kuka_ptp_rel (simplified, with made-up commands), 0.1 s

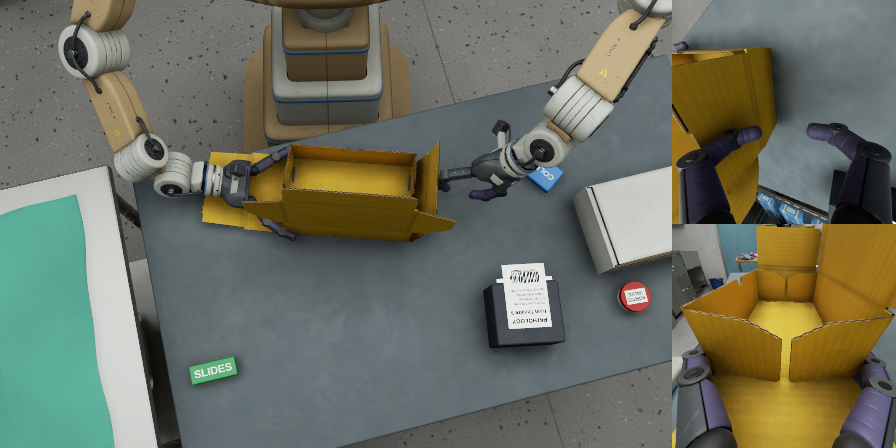R joints 39 29 -57 64 -45 35 108, 413 -62 22, 9 97 -23, 100 -10 -1, 126, tips 0 -86 139, 0 89 137. L joints 95 47 -107 92 -51 18 45, 446 230 94, 8 -48 -88, 9 88 -47, 47, tips 0 32 130, 0 -31 130. Torso joints 514. Base. Camera 789 1 1280, -24 1 -97, 3 100 0

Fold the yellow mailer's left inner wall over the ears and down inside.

L: PTP_REL {A1 -0.23, A2 -2.09, A3 1.00, A4 1.28, A5 -0.29, A6 -2.14, A7 2.74}
